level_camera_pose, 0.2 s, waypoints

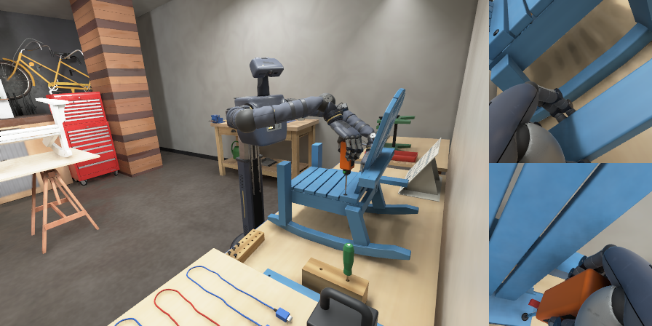R 376 275 876, -2 100 1, 57 2 -82, 37, tips 18 20 124, 20 71 125, 4 72 125, -14 66 123, -28 67 109. L 648 526 1280, 1 100 0, 63 0 78, 50, tips 15 -14 124, 24 -80 125, 6 -80 125, -10 -41 57, -22 -41 51. Base. Camera 664, -2 30 95, 100 7 0
R594569469498600501557502418037t500500500i500500500m500500500r500500500l500500500 L662631570501600500563500578050t500500500i500500500m500500500r500500500l500500500 B500500500

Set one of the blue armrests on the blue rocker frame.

R594568469498600501557502418022t500531491i501484496m500485495r500501500 L657618569500600500563500578035t502474495i499515498m500513497r500498499
